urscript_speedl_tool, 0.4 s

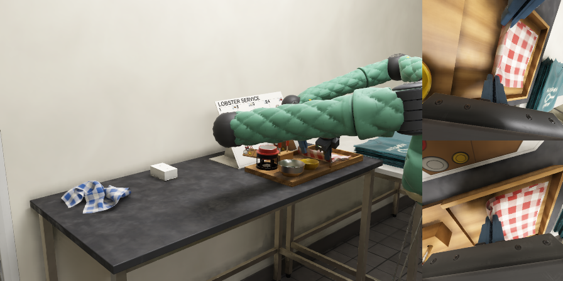R 405 538 1876, 30 95 -5, 74 -20 64, 3. L 482 539 1782, 18 86 47, 67 -46 58, 3. Base. Camera 583, 0 25 97, 100 1 0

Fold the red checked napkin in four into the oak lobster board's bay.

speedl(in_tool([0.001, -0.001, 0.001, 0.00, -0.01, 0.00]), a=5) # right
rq_move(205) # right
speedl(in_tool([0.000, 0.001, -0.001, 0.00, 0.00, 0.00]), a=5) # left
rq_move(204) # left
set_base([0.000, 0.000, 0.000])
